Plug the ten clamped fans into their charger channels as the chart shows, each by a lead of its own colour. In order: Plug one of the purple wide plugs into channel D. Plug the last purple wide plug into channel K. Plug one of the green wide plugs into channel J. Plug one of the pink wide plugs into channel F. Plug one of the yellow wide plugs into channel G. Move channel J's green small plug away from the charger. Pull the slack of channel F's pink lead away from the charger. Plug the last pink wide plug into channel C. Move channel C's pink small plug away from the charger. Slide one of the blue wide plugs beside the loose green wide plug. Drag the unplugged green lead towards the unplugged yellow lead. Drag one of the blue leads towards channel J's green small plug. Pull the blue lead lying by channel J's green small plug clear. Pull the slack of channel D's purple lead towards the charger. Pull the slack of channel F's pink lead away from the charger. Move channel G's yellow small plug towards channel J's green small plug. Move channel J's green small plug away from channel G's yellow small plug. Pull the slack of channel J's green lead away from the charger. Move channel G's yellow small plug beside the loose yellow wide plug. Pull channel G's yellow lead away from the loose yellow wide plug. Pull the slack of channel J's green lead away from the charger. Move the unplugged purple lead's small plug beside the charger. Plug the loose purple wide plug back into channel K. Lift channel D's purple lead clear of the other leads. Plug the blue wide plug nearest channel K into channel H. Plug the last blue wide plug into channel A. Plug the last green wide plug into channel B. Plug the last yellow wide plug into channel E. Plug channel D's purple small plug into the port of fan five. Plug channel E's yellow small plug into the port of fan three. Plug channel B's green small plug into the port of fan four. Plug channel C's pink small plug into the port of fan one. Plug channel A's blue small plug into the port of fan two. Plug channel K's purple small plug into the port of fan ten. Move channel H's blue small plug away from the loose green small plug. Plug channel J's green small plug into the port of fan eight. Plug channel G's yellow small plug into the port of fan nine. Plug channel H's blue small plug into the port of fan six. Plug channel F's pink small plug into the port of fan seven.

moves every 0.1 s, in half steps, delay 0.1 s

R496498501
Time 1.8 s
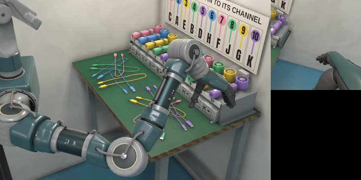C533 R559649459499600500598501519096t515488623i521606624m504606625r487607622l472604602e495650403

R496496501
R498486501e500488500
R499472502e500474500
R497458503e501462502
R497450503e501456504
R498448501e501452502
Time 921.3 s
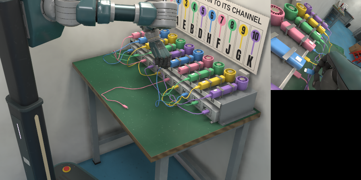C533 R533694594498600504552504415000t515541607i519554608m507545563r489543555l478542550e526608542

R495498497497516511500
R495500497497516511500
R496500499499516511500
R496500499500516513500
R496498499499514511500
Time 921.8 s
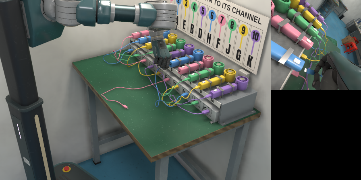C533 R532694594490599503540507409000t515541607i519554608m507545563r489543555l478542550e526609542

R496498499500510506500
hold
hold
hold
R504498501506500505500
R509498503511502509500
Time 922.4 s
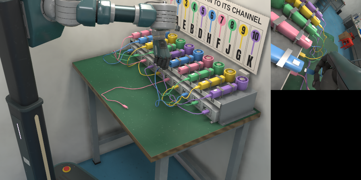C533 R532694594485599504533509406000t515541607i519554608m507545563r489543555l478542550e526609542

R512498505509502508500
R506498505
R502498506
R501498504
R502498501
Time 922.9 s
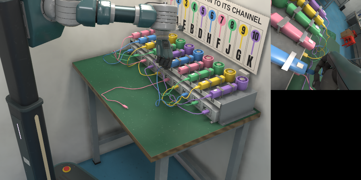C533 R534694595480598509532515406000t515541607i519554609m507545563r489543555l478542550e526609541

R502498501
hold
R501500502
Rt505513492i503488492
Rt505515491i503486491r500500501
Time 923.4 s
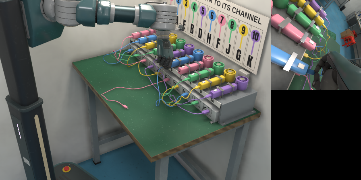C533 R535694595480598509532515406000t514541607i519554609m507545563r489543555l478542550e526609541

Rt506516489i504484489
Rt506518487i504483487
Rt507521485i505480485
R501498502
hold
R501498504502504499500
